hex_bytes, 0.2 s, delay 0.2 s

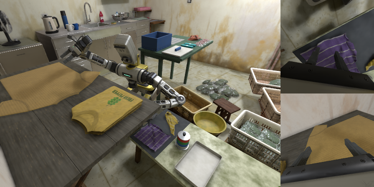R -544 363 978, -75 46 -48, -54 -1 84, 110. L 29 938 890, 1 100 0, 100 -1 7, 48. Base. Camera 1003, -1 56 83, 100 2 0

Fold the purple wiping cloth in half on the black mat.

8008008008008008000006DF7028087F1808B2A896800800800
